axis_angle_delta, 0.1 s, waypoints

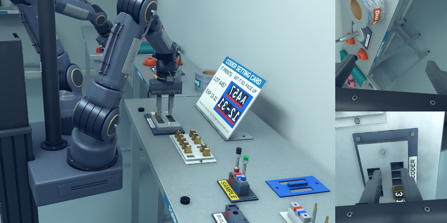R 365 -33 66, 0 0 -100, -98 21 0, 29. L 348 409 207, 58 41 -71, -74 -11 -66, 110. Base. Camera -262 -1289 602, 42 83 -36, 90 -44 4

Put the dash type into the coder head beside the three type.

right position: 0.1 -7.4 -0.1; rotation: 0.36 0.93 -0.03 0.3
left position: 0.0 -0.1 0.1; rotation: -0.89 -0.34 0.30 0.8
base: 0.0 0.0 0.0
